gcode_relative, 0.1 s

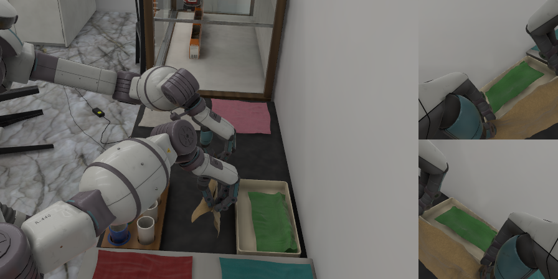R 713 -351 159, 0 0 -100, 99 -17 0, 0, tips 21 43 152, 28 61 154, 6 59 154. L 755 -170 159, 0 0 -100, -95 30 0, 0, tips 24 -49 152, 31 -69 154, 6 -65 153. Base. Camera 483 -1104 927, 21 79 -58, 97 -22 5

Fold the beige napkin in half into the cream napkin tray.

T1 G91 G1 X-0.1 Y-3.4 Z0.0 A0.0 B0.0 C0.0 S0.4
T2 G91 G1 X-0.8 Y-3.1 Z-0.3
